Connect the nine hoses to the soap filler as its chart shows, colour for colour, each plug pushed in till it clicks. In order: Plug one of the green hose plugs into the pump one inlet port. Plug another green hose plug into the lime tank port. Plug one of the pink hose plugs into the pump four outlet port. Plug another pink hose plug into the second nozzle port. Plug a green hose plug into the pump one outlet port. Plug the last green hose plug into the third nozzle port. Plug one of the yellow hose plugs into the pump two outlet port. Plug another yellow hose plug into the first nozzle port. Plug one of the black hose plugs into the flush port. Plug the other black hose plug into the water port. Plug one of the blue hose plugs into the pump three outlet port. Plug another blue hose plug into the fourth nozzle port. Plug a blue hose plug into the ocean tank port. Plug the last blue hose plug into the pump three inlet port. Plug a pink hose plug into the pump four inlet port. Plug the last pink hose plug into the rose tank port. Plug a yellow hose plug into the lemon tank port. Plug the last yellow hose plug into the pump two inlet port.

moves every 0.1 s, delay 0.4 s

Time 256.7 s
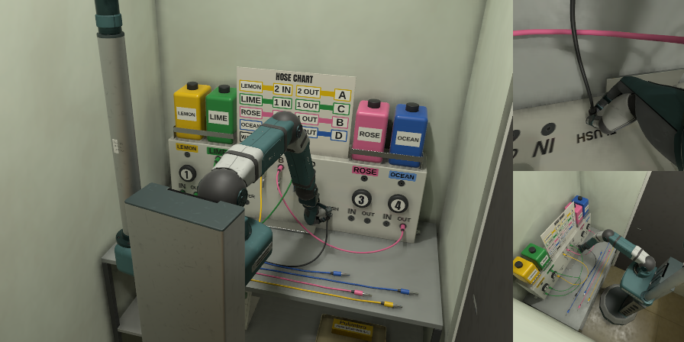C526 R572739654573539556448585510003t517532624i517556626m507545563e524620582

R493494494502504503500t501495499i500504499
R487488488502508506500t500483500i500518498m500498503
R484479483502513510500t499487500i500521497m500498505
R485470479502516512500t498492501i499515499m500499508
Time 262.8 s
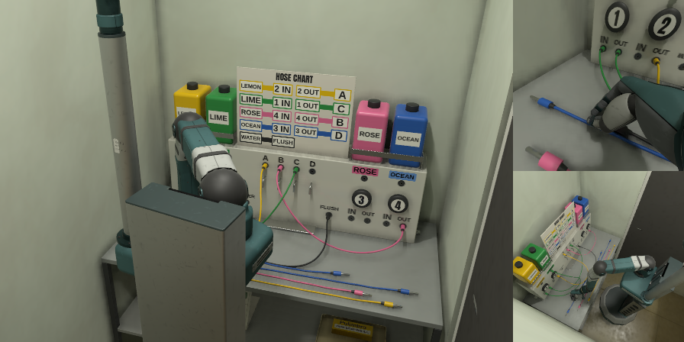C526 R428752637448584515528500596000t516533624i517549625m506544574e455623587

Rt498491501
R500502498t498493501
Rt498495501
hold
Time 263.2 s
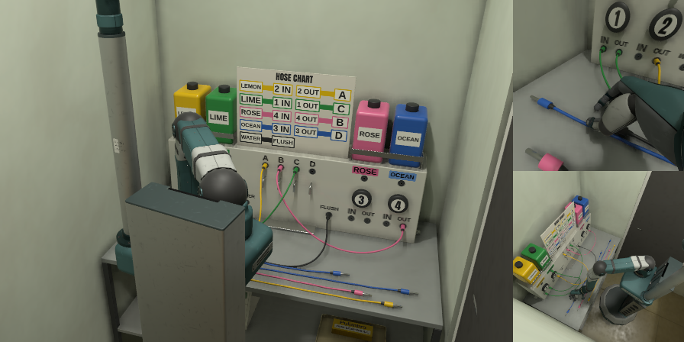C526 R428752638448584515528500596013t516528624i515567625m506544574e455623587

Rt498496501
hold
R501502499t498496501
R503502498t497496501
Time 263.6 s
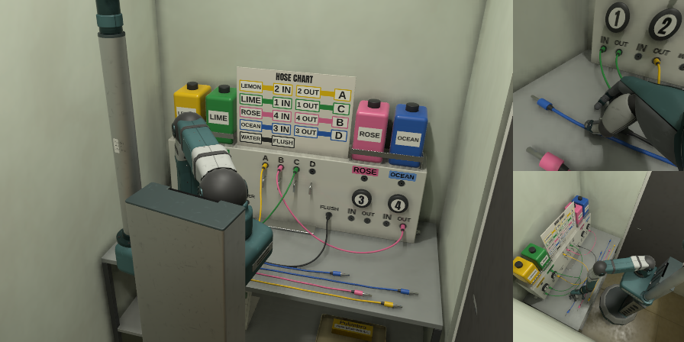C526 R428752638447584515528500596017t516524624i515567625m506544574e455623587

R509502495500501499500
R515502493500502499500
R518502492500503500500t495497500
R519502492500503500500t495499499
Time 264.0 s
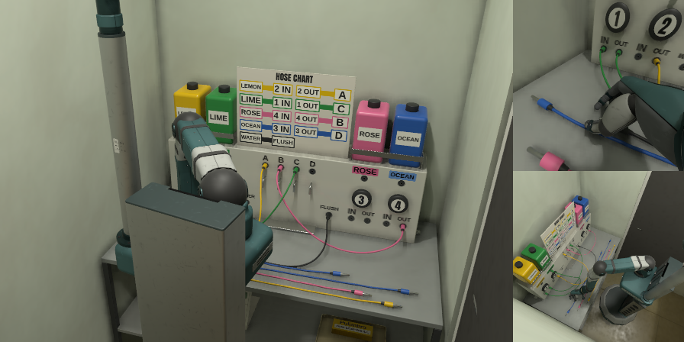C526 R428752637448584515528500596016t516524625i515567625m506544574e455623587

R518502492500503500500t494500499
R518502492500503499500t493501499
R518501493500503499500t493501500
R516501494t493501500
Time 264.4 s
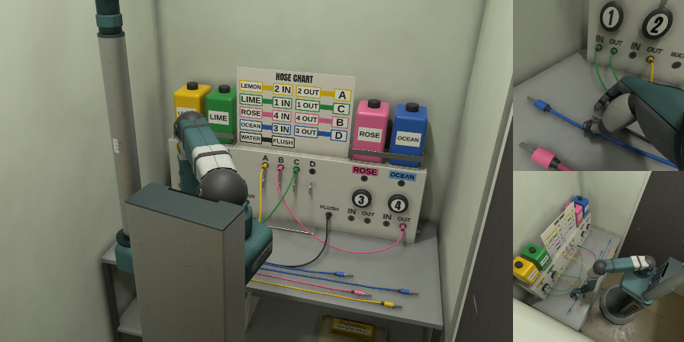C526 R433752635448584517531500595018t518522625i515567625m506544574e458623588

R510502496500501500500t493502500
Rt492502499
R502502499500500500500
Rt491502499
